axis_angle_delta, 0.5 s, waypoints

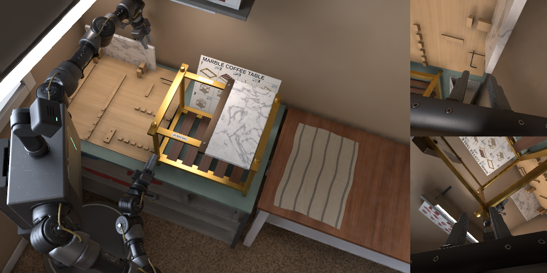R 410 62 342, 50 87 0, -37 22 -90, 40. L 457 764 248, 27 -15 -95, 49 87 0, 36. Base. Camera 414 -685 1849, 13 47 -87, 98 -17 5

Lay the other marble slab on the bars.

right position: 0.0 0.0 -0.1
left position: 0.7 1.9 -2.6; rotation: 0.38 0.47 -0.80 1.1
base: 0.0 0.0 0.0
